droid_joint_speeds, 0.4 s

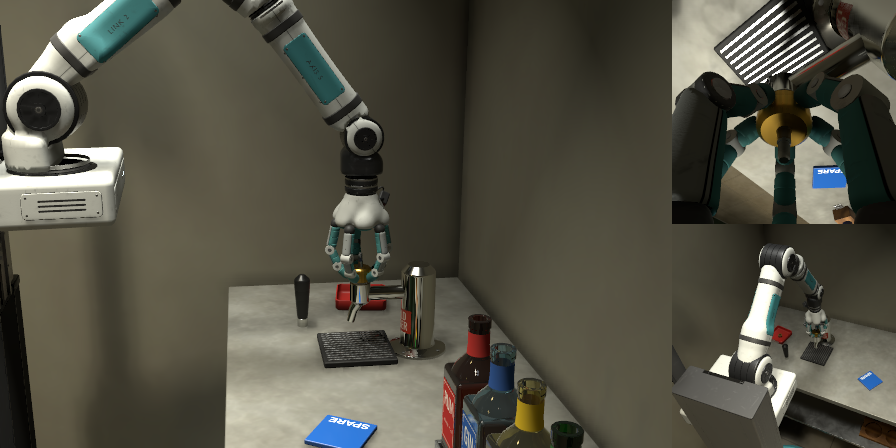R joints 4 41 103 0 36 90, 589 -32 159, 0 0 -100, -6 -100 0, 35, tips 0 -25 147, 24 -7 146, 15 20 146, -15 22 146, -24 -8 146. Torso joints 786. Camera 264 -1392 623, 19 95 -26, 98 -20 0

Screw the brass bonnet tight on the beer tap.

[0.00, 0.00, 0.01, 0.01, 0.00, 1.99, 0.87, 0.000, 0.000, 0.000, 0.000, 0.000, 0.000, 0.000, 0.000, 0.000, 0.000, 0.000, 0.000, 0.000, 0.000, 0.000, 0.000]
